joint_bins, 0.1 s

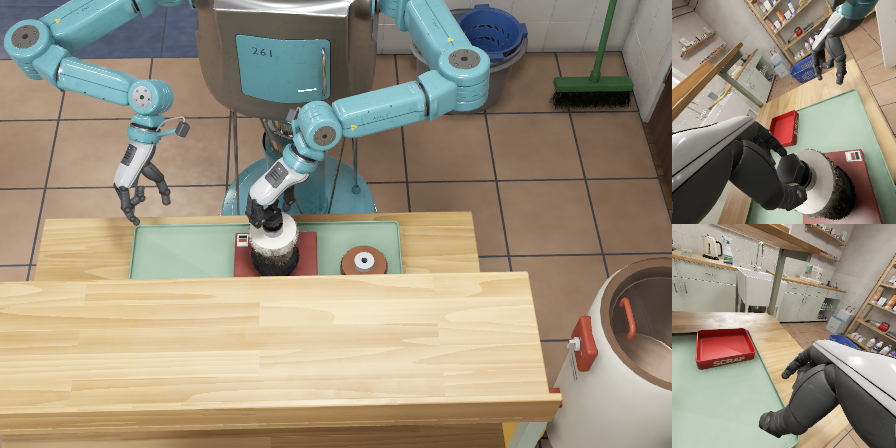R joints 79 59 -78 132 -145 89 -57, 505 -230 138, 29 31 -91, 73 -69 0, 37, tips 15 11 124, 15 83 125, 6 44 74. L joints 108 28 -96 97 82 -54 25, 539 17 196, 0 1 -100, -65 76 0, 32, tips 15 -14 124, 15 -79 125, 6 -44 74. Torso joints 261. Base. Camera 1506 192 1572, -57 -3 -82, -7 100 1

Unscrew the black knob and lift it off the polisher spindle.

128 128 128 128 128 128 128 100 128 128 128 128 128 128 128 128 128 119 125 139 113 152 120 73 84 128 128 128 128 128 128 128 128 128 128 128 128 128
